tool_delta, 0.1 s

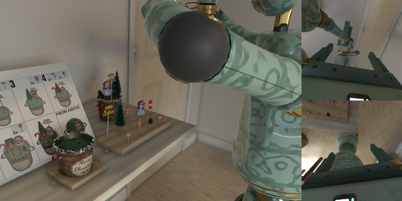R 200 118 930, 0 100 0, 29 0 96, 110. L 109 36 796, 41 19 89, -91 2 42, 110. Camera 1289, 2 34 94, 100 -5 0

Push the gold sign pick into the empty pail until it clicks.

R500500500 L485562475473473457500
